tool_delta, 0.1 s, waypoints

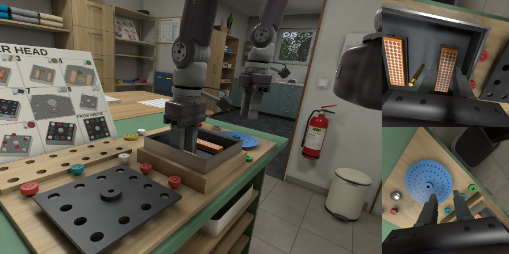R 193 135 657, -1 100 0, 29 0 -96, 35. L 0 204 477, 1 100 0, -60 1 -80, 35. Base. Camera 262, 3 28 96, 100 -9 0

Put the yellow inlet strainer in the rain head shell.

R489530515500500500500 L500499472499500500500 B500500500
